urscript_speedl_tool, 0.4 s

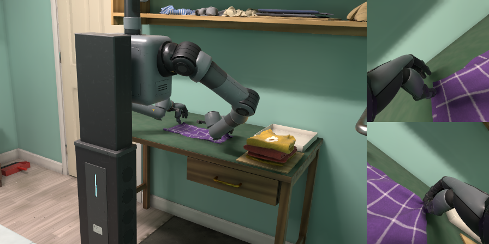R 242 600 1828, 27 86 43, 46 -51 73, 0, tips 16 44 121, 24 55 124, 6 55 123, -13 50 121. L 11 597 2032, 22 91 36, -49 42 -76, 40, tips 17 -19 124, 26 -74 125, 6 -75 125, -15 -75 121. Base. Camera 637, 1 29 96, 100 -3 0

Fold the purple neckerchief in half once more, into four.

speedl(in_tool([0.001, -0.033, 0.012, 0.54, 0.01, 0.00]), a=5) # right
rq_move(255) # right
set_thumb([0.000, 0.000, 0.000]) # right
set_index([0.000, 0.000, 0.000]) # right
set_middle([0.000, 0.000, 0.000]) # right
set_ring([0.000, 0.000, 0.000]) # right
speedl(in_tool([0.000, 0.000, 0.000, 0.00, 0.00, 0.00]), a=5) # left
rq_move(150) # left
set_thumb([0.000, 0.000, 0.000]) # left
set_index([0.000, 0.000, 0.000]) # left
set_middle([0.000, 0.000, 0.000]) # left
set_ring([0.000, 0.000, 0.000]) # left
set_base([0.000, 0.000, 0.000])
